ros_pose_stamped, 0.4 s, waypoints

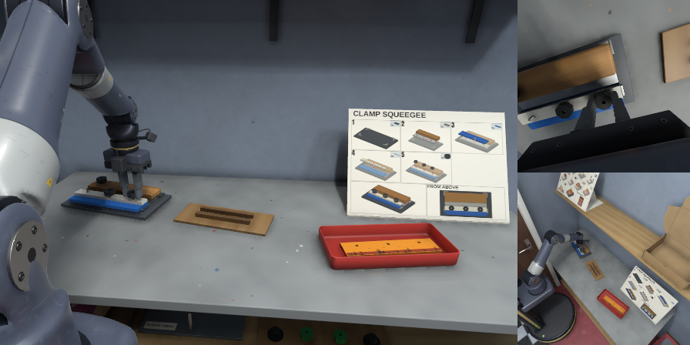R 619 112 57, 0 0 -100, -20 -98 0, 29. Base. Camera -174 -291 458, 92 7 -38, 8 -100 1
pose: {position: {x: 0.6186, y: 0.1122, z: 0.0570}, orientation: {x: 0.995, y: -0.100, z: 0.001, w: 0.001}}
gripper: {position: 0.0289}
base: {forward: 0.0000, left: 0.0000, turn_left: 0.000}

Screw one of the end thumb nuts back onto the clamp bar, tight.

pose: {position: {x: 0.6186, y: 0.1121, z: 0.0552}, orientation: {x: 0.931, y: -0.366, z: 0.000, w: 0.002}}
gripper: {position: 0.0239}
base: {forward: -0.0001, left: 0.0000, turn_left: 0.000}
